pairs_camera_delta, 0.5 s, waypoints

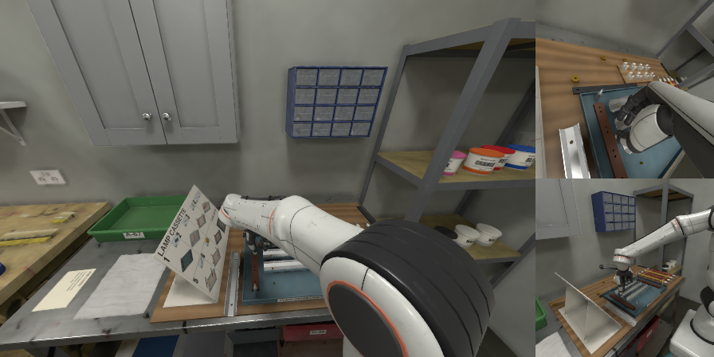R -33 283 729, -7 90 42, 69 -26 67, 20, tips 21 46 176, 34 87 178, 9 88 177, -14 57 94, -30 56 84. Base. Head -5 28. Camera 680, 0 -89 -46

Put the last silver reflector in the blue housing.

position x=-95 y=+41 z=-60 rotation rx=-2.9 ry=+28.3 rz=+19.0 grip=+1 thumb thumb_x=+0 thumb_y=+0 thumb_z=+0 index index_x=+0 index_y=+0 index_z=+0 middle middle_x=+0 middle_y=+0 middle_z=+0 ring ring_x=+0 ring_y=+0 ring_z=+0 little little_x=+0 little_y=+0 little_z=+0 | base forward=+0 left=+0 turn_left=+0.0
